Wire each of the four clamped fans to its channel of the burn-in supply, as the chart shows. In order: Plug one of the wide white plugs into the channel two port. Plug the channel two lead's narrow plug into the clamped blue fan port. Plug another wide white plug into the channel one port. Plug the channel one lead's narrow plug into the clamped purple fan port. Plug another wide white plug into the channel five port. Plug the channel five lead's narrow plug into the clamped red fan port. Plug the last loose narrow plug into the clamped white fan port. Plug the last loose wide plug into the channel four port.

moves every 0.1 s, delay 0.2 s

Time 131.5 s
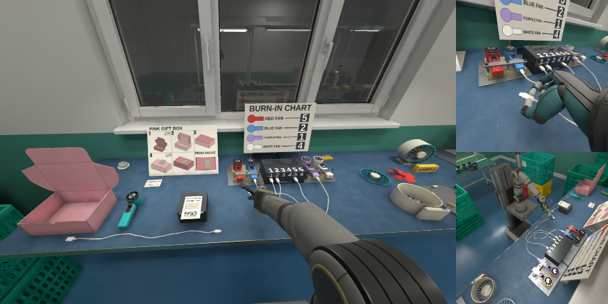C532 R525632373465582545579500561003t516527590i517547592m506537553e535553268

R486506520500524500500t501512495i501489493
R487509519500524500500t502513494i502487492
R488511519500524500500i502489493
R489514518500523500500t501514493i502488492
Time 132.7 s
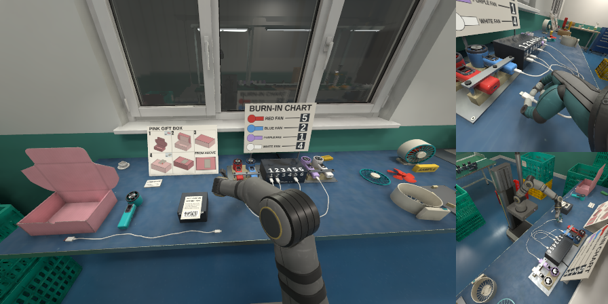C532 R518640387497582558600500505002t517528591i515547592m506537553e527565297

hold
hold
hold
hold
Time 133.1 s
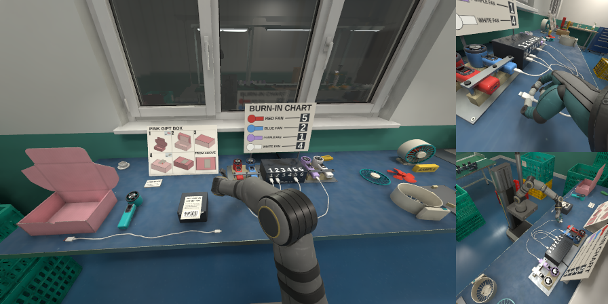C532 R518640387498582557600500504003t516528591i517547592m506538552e527565298

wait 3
R501499500
hold
hold
R501500500
hold
hold
R501503509497500499500t501509495i500491494m500499501
R500506518494500498500t501510495i500490494
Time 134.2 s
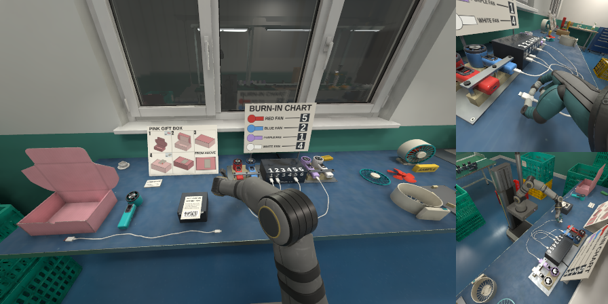C532 R518640387498582557600500504003t516528591i517547592m506538552e527565297

R500509527492500498500
R499509530492500498500
R500507527494500499500t501513493i502488492
R500503521497500499500t501515492i503486491
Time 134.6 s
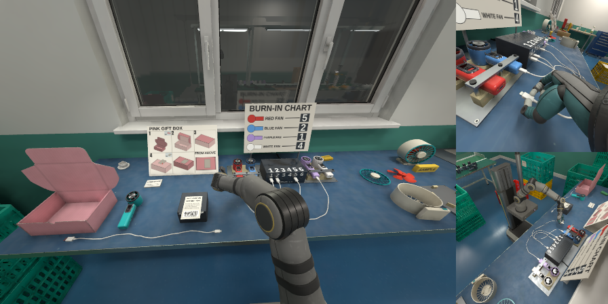C532 R518643394500586551600498504002t516527591i515547592m506537553e526571304

R500501514t502517490i503484489
R500500509t502519488i503482487
Rt502516491i503486490m500501499
R501499503t501511494i502490494
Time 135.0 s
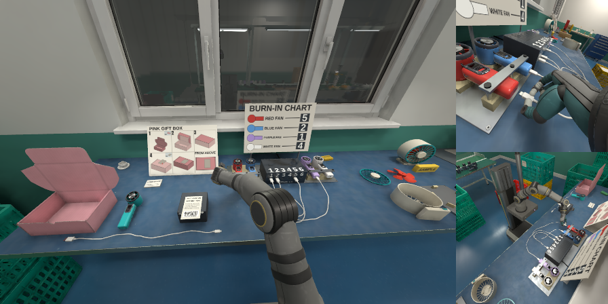C532 R518644400500588548600497504002t516527591i516547592m506537553e525576309

hold
hold
hold
hold
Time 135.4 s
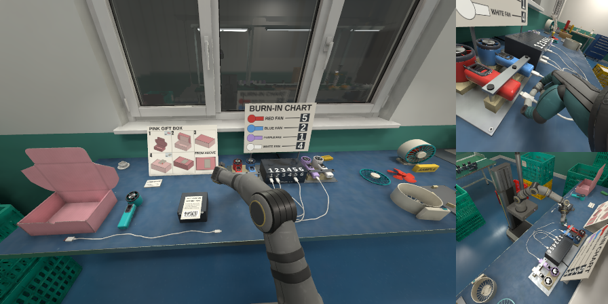C532 R518644400500587548600497504003t516527591i515547592m506538552e525576309

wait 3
R500500500500498500500
R499500501500496500500
R499500502500496500500
R500499504
R501499505
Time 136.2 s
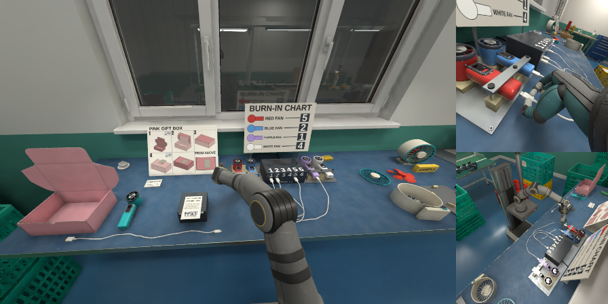C532 R517644401499587549600497507003t516527591i515547592m506538552e525576309

R501499506
R501499505500501500500
R500500505500502500500
R500500505500503500500t501513493i503488492m500499501
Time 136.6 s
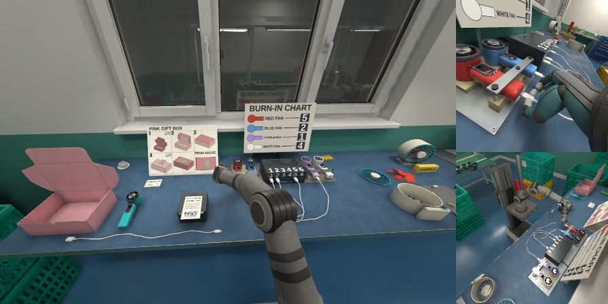C532 R517644402499588548600497508003t516527590i515547592m506538552e525577310

R500500506500503500500t501515492i503486491
Rt502517490i504484489
Rt502519488i504483487
Rt503521486i505481485
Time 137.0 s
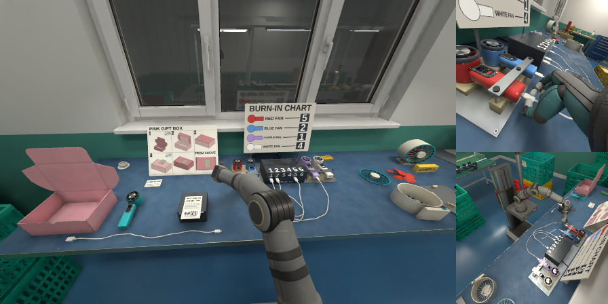C532 R517643403501588548600497504002t515527590i515547592m506537553e524579311

Rt503522486i505480484
hold
hold
hold
R500501505500503501500
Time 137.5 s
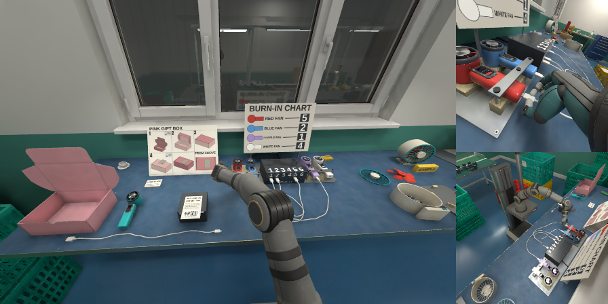C532 R517643403501588548600497504002t515528590i515548592m506537553e524579311

R499501506500505501500
R499501507500506500500
R498501508500506500500
R499501508
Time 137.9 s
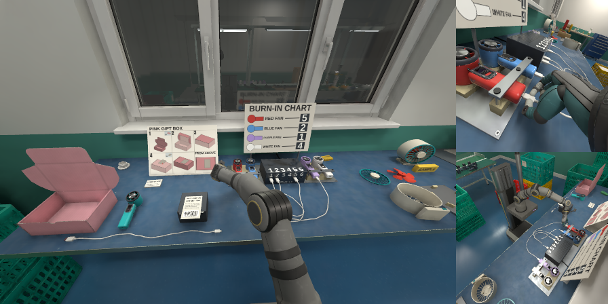C532 R517644404502588548600498500002t514528590i515548592m506537553e523580312

R499501508
R499500507
R499500507
hold
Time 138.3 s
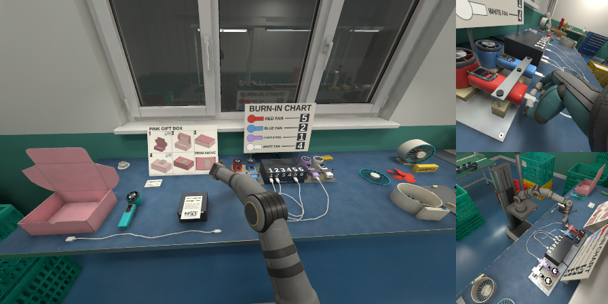C532 R517644405504588548600497496002t513528590i515548592m506537553e522583314

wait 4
R499500504
R500500502
hold
R500500501
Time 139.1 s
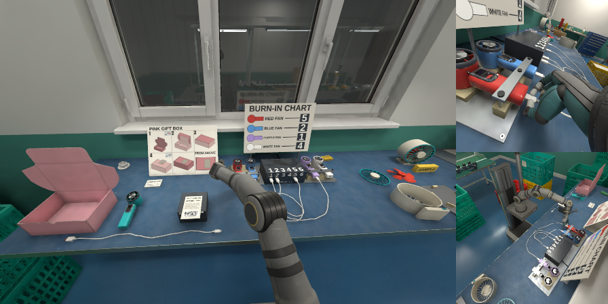C532 R517644405504588548600497496002t512529590i515548592m506537553e522583314

hold
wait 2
Rt503511494i503488493
Rt499500500i500499500
Rt500499500i500501500
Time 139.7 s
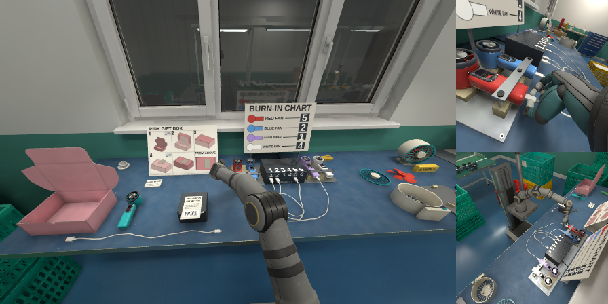C532 R517644405504588548600497496002t512528590i515548592m506537553e522582313

Rt500498500i500502500
Rt501497500i500502500
Rt501497500i500502500
Rt501493501i499509499m500499503
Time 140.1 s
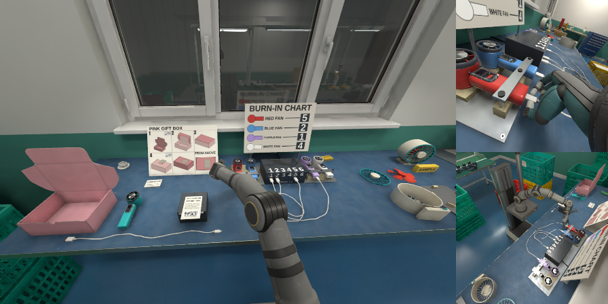C532 R517644405504588548600497496005t512526590i515550593m506537553e522583313

Rt501496500i499507499m500500505
R501499500t501498500i499504499m500500506
Rt501500500m500500505
R501496499t501500500m500500504
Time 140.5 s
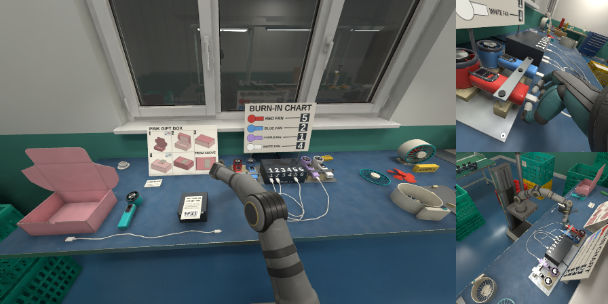C532 R517644405504588548600497496013t513522590i514558592m506537557e522583313

R501490498m500500503
R501480492
R502469482
R502467476
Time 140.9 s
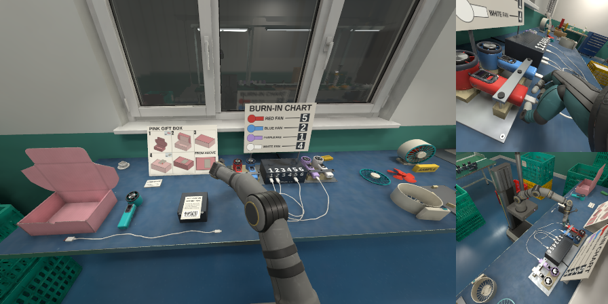C532 R517641404504588548600497496013t514522590i514557592m506537562e523581312

R503473477
R502484484
hold
R500497496
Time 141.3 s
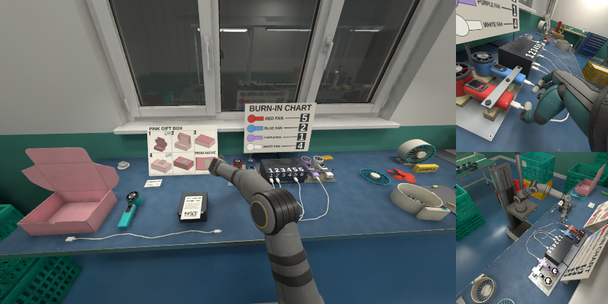C532 R518632397504587548600498497013t514522590i514557592m506537562e525573306

R500499499
hold
hold
hold
hold
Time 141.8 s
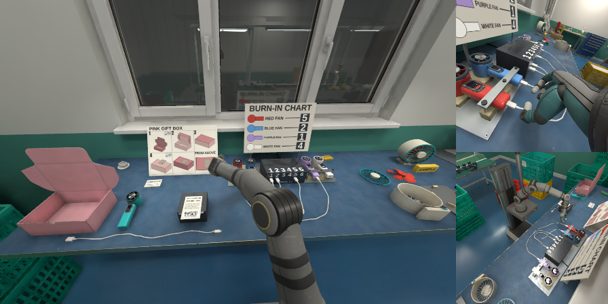C532 R517631396504588548600497496013t514522590i514557592m506537562e525572305

R496494491501503500500t500498500i500502500
R489488480501506500500
R479486463502510500500
R473488451502513500500
R469492444502515500500
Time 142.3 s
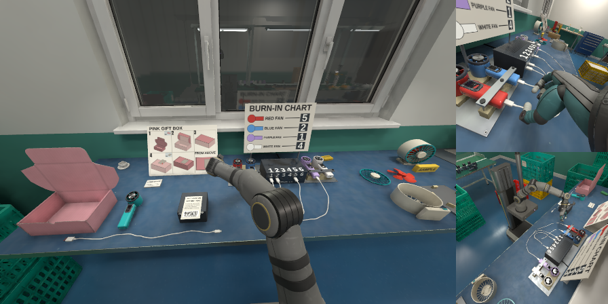C532 R514628391506587549600498491015t514520590i514559592m506537562e524570303

R467495441502516499500
R466498440502516499500
R466499439502516499500
R466501439502516500500
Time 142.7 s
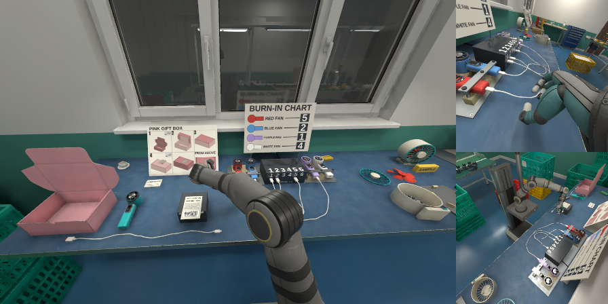C532 R503626372515585550597498474016t514520590i514559592m506537562e520566297

R466503440502516500500
R467507441502516500500
R468512442502515499500
R471523447502515499500
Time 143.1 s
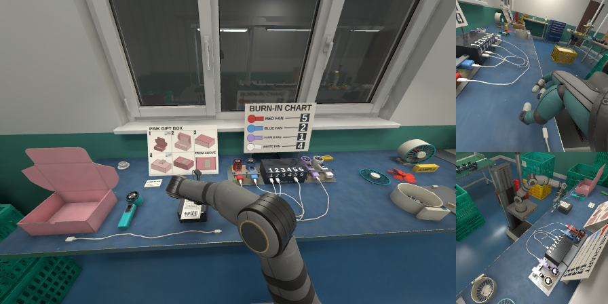C532 R492627352524584549590499457016t514520590i514559592m506537562e515566293

R475534455502515499500
R482539468501514500500
R489536480501511500500
R495527490500507501500
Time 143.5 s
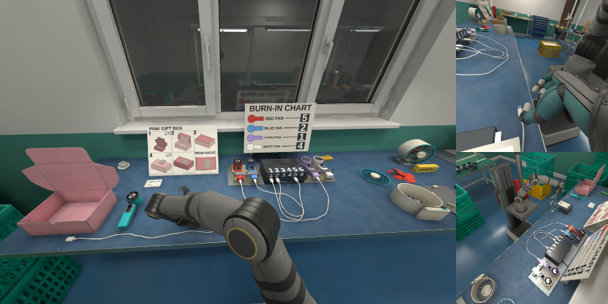C532 R483636336533582547582499443016t514520590i514559592m506537562e508569294

R498518495500505501500
R499510498
R500505499
hold
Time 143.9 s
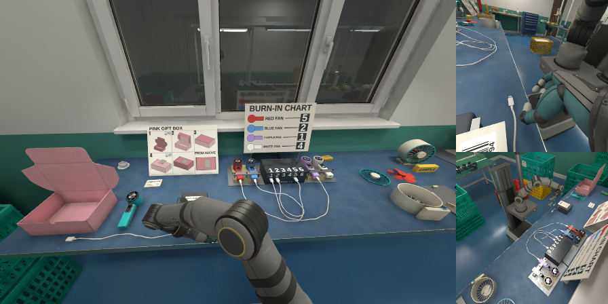C532 R481644333536582545578500437016t514520590i514559592m506537562e505573296

R501501500500500500500
hold
hold
R501499501
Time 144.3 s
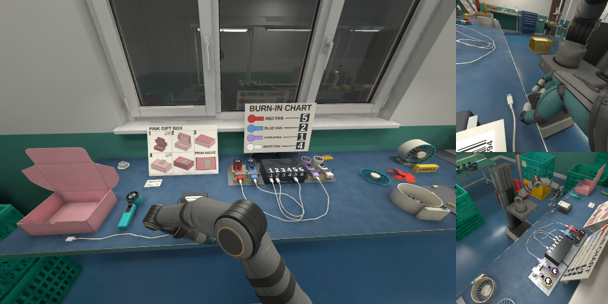C532 R481645333536582544577500437016t514520590i514559592m506537562e505573296

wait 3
R505503507
R510507515
R516514522
R518518525
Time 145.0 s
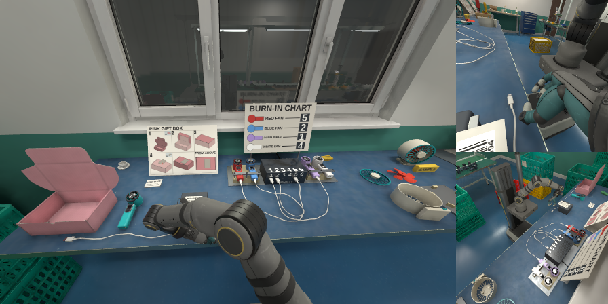C532 R482645334536582544577500437016t514520590i514559592m506537562e506574297

R515519519
R510517512
R506514505
R504511502
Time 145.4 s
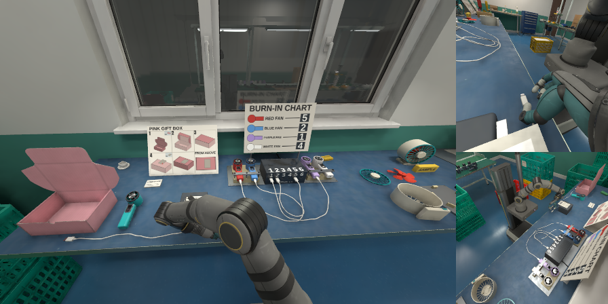C532 R487651341536582544577500437016t514520590i514559592m506537562e506576301

R503507500
R502504500
R501502500
hold
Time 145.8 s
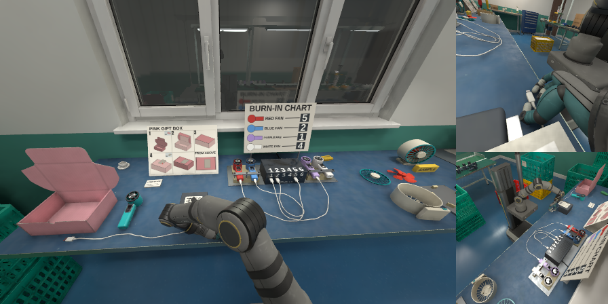C532 R488655342536582544577500437016t514520590i514559591m506537562e506577301

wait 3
Rt500505501i500495501
hold
Rt500504500i500495500
Rt500503500
Rt499500499i500498499
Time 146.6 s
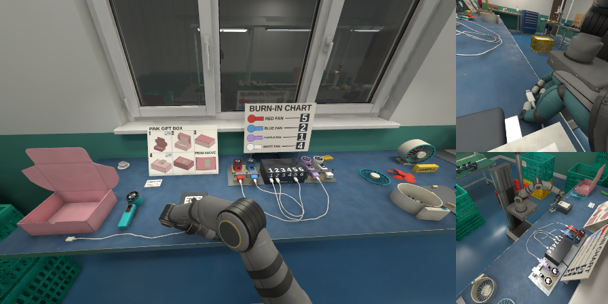C532 R488655342536582545577500437011t515523591i515556592m506537562e506577301

Rt500501499i501496499m500500497
hold
Rt500503499i501495499
Rm500500497
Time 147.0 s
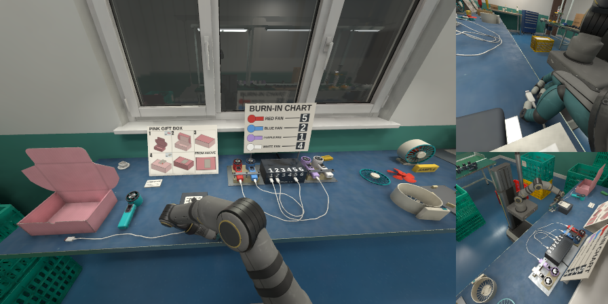C532 R488655342536582544577500437009t515523590i515554591m506537560e506577302

Rt499503499i500497499
Rt499503500m500500497
Rt500503500i500497500m500500497
hold
